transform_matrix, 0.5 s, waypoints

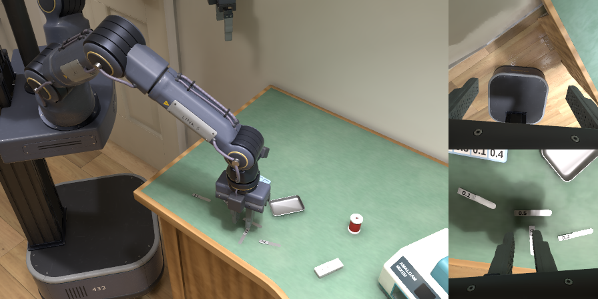R 441 -573 35, 0 0 -100, 80 -60 0, 22. L 519 -4 208, 0 0 -100, 0 -100 0, 110. Camera 268 -1273 926, 14 72 -68, 98 -20 -2
right matrix: 0.602 0.799 -0.003 0.441 0.799 -0.602 -0.001 -0.573 -0.002 -0.002 -1.000 0.035; gripper: 0.022
left matrix: 1.000 0.000 0.000 0.519 0.000 -1.000 0.001 -0.004 0.000 -0.001 -1.000 0.208; gripper: 0.110

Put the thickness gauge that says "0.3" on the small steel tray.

right matrix: 0.628 0.779 0.003 0.450 0.779 -0.628 0.006 -0.581 0.006 -0.001 -1.000 0.014
